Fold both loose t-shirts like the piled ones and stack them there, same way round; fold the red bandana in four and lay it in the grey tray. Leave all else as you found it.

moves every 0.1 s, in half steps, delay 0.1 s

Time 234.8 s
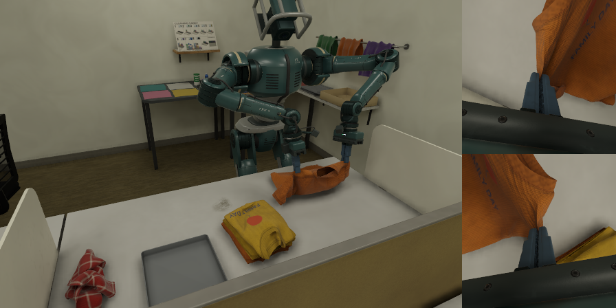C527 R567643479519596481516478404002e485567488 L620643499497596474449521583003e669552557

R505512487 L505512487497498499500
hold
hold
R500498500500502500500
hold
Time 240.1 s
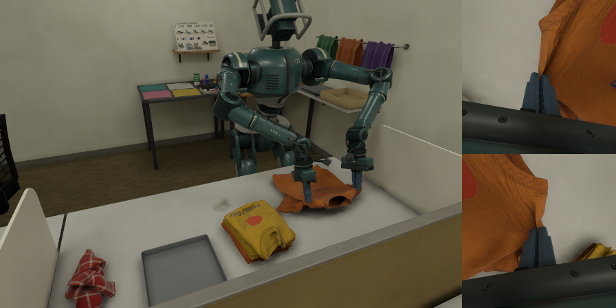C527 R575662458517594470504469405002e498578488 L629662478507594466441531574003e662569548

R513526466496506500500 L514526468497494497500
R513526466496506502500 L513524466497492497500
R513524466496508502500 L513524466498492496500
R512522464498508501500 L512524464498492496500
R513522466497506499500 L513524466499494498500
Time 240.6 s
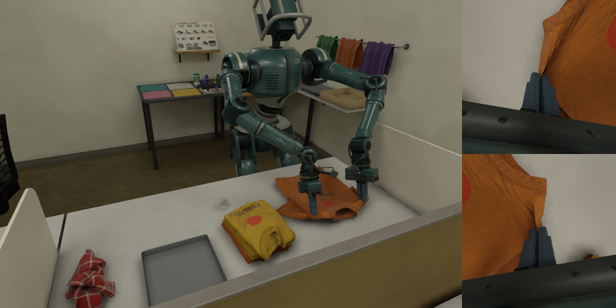C527 R579669449514593466499466406002e506583489 L632669468511593465437534570003e656576543

R511518471497506499500 L511520471499494498500
R508514479498504501500 L510514478
R505506487498502501500 L504506489499498498500
hold
L500500500
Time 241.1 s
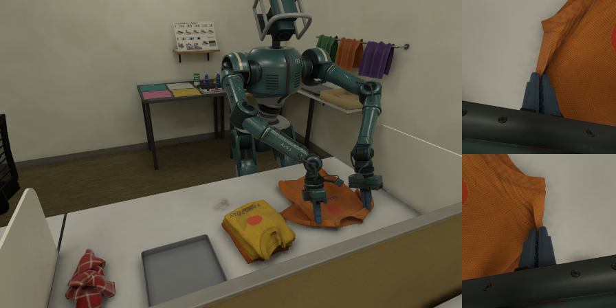C527 R581673443513593465495465406002e513587491 L634673463513593465435535567003e650581541

hold
hold
R500504500500500500510 L500504500500500500510
R500508500500500500526 L500506500500500500525
R500506500e506496499
hold
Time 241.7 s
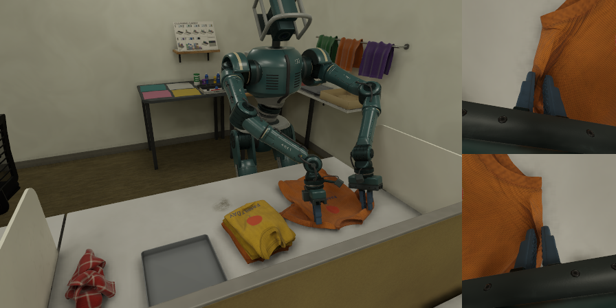C527 R581674443513593465495465406014e513588491 L634674463514593465435535567018e650582540

hold
R500498500500500500506 L500498500500500500506
R500488500 L500490500
R500480500 L502480499
R500484500 L500484500
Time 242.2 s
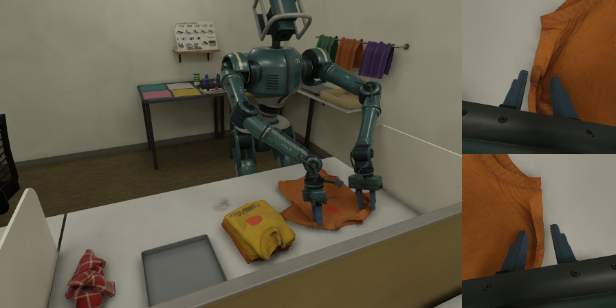C527 R581673443513593465495465406034e513587490 L634673463514593465435535567034e650581540

hold
hold
hold
R498478505 L499478503
R496456511500500500503 L497454508500500500503
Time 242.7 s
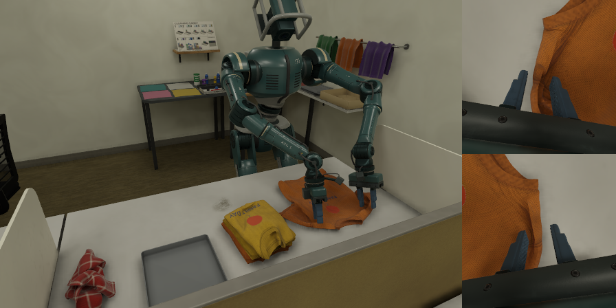C527 R581671443513593465495465406034e513585490 L634671463514593465435535567034e651580541

R494438516 L496438515
R492440521500502500500 L494438520502502499500e525448513
R493454523505508496500 L494454525506510495500e517456510
R492474527508514494500 L491474528512520492500e509472505
R492484527509518491500 L491486528514526492500e506480504
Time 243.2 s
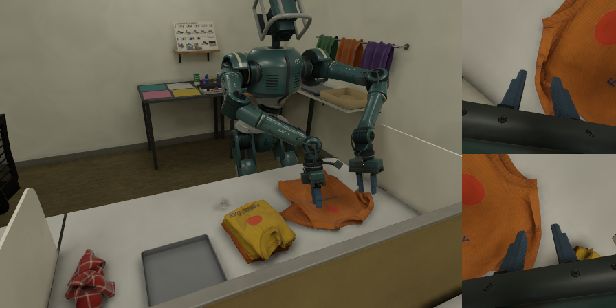C527 R579657448514593466491467406037e506578488 L633657468514593467439535571037e656569543

R492486527509520491500 L491488528516526491500
R493488529509520491500 L491490530516526491500
R494488531509518491500 L491488530516526491500
R492490532509518491500e480494500 L493490534516526491500
R492492532508520492500e485492500 L491490535516526491500
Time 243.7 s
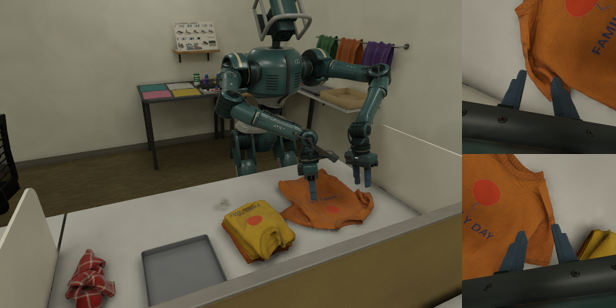C527 R577654456516594471473476407037e500576487 L630654476515596476461528588037e657564544

R492494532508520492500 L490492533514526492500
R493494534509518491500 L490494533515526494503
R493494534509518491500 L493494534516524491500
R495494533509518491503 L493494534516524491500
R495496533509518491500 L491496535516526491500
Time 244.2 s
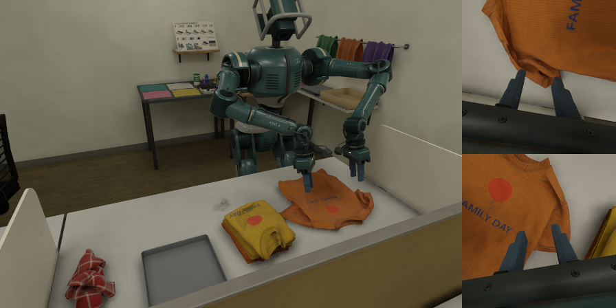C527 R575652465518595475455486412038e495576488 L628652485518597485485518597040e657560544

R495498533509518490500 L492498532516526491500
R493498534509518490500 L492498532516526491500
R492500532508518492500 L492496532514526492500
R494500531508520492500 L491498530512526492500
R493500529506520493500 L491500528510526493500
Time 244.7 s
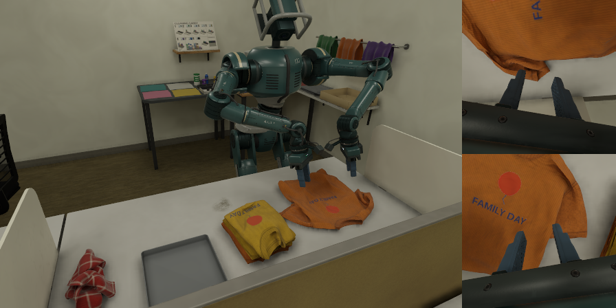C527 R574651473522595479440497420040e490578489 L626651493524597493510505599040e656558543

R493500529502520495500e494500501 L490502526506528493500
R492502527499520498500 L489504525500530496500
R494506527497520499500 L489506525498530496500e516512511
R492508527497520499500 L486506524497530497500
R492510527497520499500 L486510524497530497500
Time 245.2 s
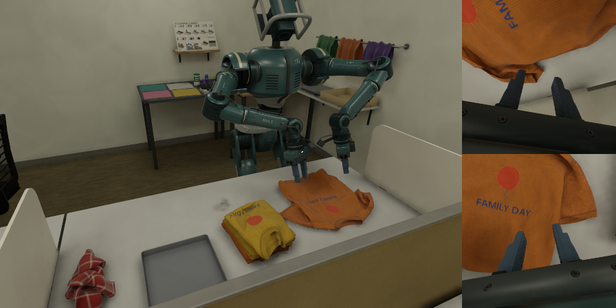C527 R572652481521594475426499433040e488579489 L623652500527596489537501593040e657557544

R492512526497520499500 L486512524498530495500
R492514526499520498500 L484514523498532495500e506514504
R492516527499520498500 L481516522498532496500e512526508
R492516527497520499500 L484516523498530496500
R492518527497520499500 L483516521498530496500
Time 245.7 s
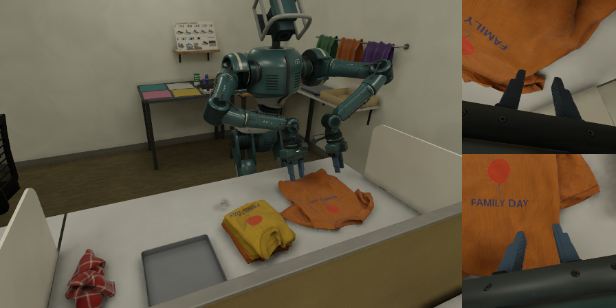C527 R570655488518594470414500448040e489583490 L619655506526594478562501579040e660561546

R492520526497520497500 L481520522498530496500e503522501
R492520526497520497500 L483520521497530497500e510530507
R494516520497516499500 L486518517497524497500e510526509
R496512515500512500500 L489514514498518496500e503514501
R497506508500506500500 L492506508499510498500
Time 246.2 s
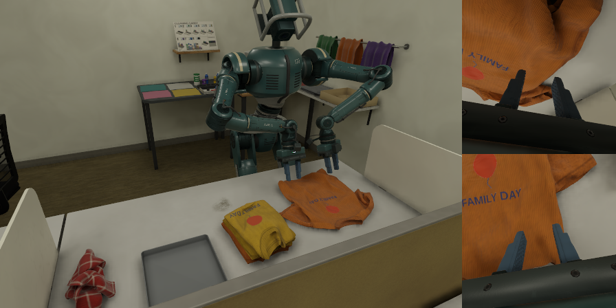C527 R568660494513593465407500464040e491589491 L614660512522593470580500561040e661566547

hold
R500500500
hold
B499500500
B490500500
B475501500
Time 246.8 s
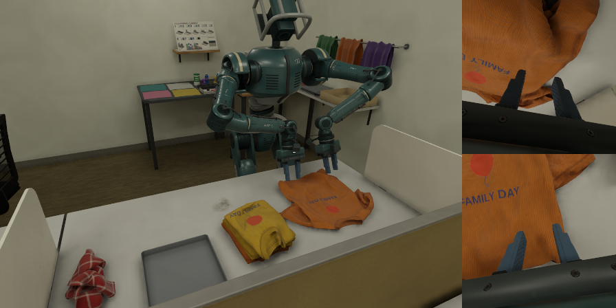C527 R567661495513593465406500465040e492590492 L614661512522593469581500558040e661567547

L499498503 B460501500
B454501500
B458500500
B471500500
B488500500
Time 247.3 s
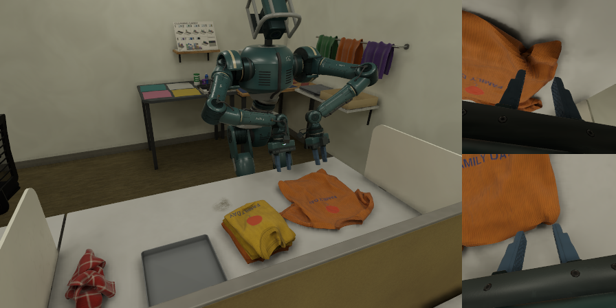C527 R561660515513593465406500465040e485590509 L607660532522592469581500558040e654567564

hold
hold
hold
hold
hold
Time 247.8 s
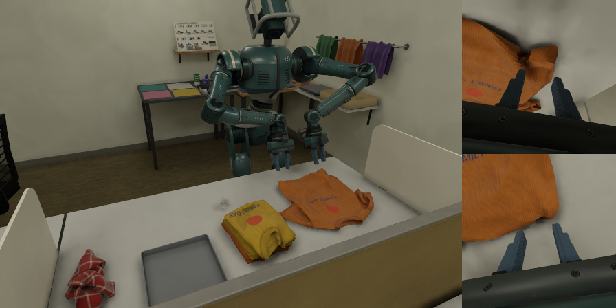C527 R560660515513593465406500465040e484590512 L606661533522593469581500558040e653567567

hold
L500500500501494502500
L501500502502486504500
L501502502502478505500
L502502504503474507500
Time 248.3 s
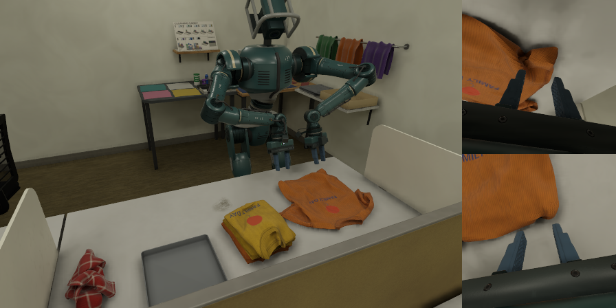C527 R560661515513593465406500465040e484590512 L607661533522593471577501564040e653567567

L502502504504472509500
L503502503504470509500
L503502503503470507500
L503502501503472507500
L501502502503472507500
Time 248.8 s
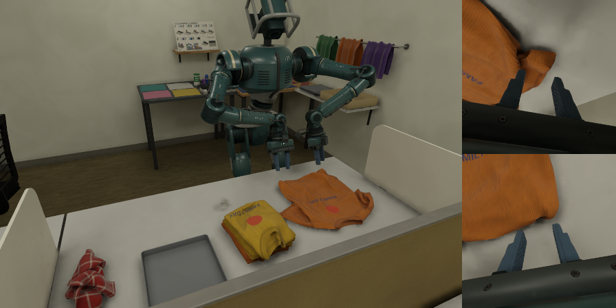C527 R560661515513593465406500465040e484590512 L607661534521596480557504582040e655570568

L503502501504472509500
L503504503504472509500
L503504503501472508500
L503504503503470507500
L503504501503470507500
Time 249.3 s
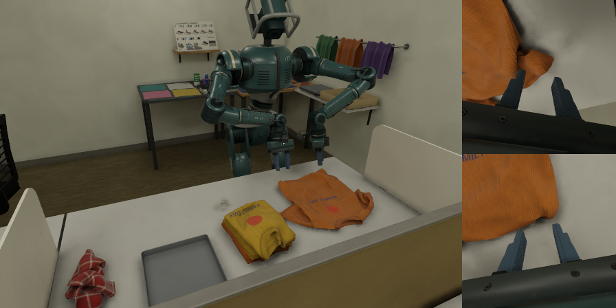C527 R560661515513593465406500465040e484590512 L608662534518598488534505594040e656572570

L503504501503472507500
L503506501503472507500
L503506501504472509500
L503504501502472510500
L503506501501472508500
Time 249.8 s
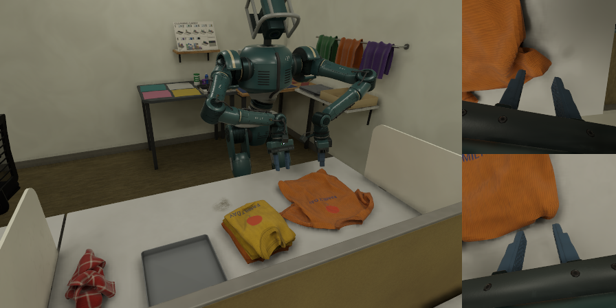C527 R560661515513593465406500465040e484590512 L609663534512599496507503600040e658575572

L503506501503472507500
L503508503504472509500e505504506
L504510500501472508500
L506520499501472508500
L506532499499474507500
